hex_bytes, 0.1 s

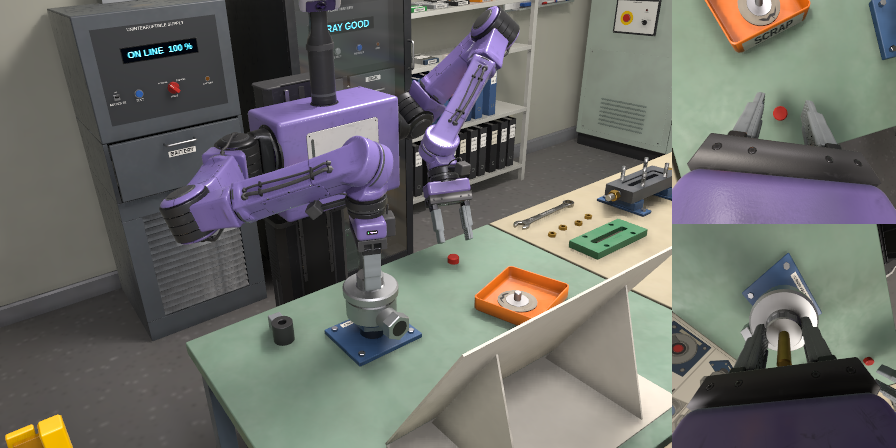R 24 532 879, 0 100 0, -13 0 99, 48. L 221 597 1128, 9 83 -56, -99 0 -15, 52. Camera 666, -3 44 90, 100 7 0

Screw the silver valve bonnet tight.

800800800800800800428800800800800800800719
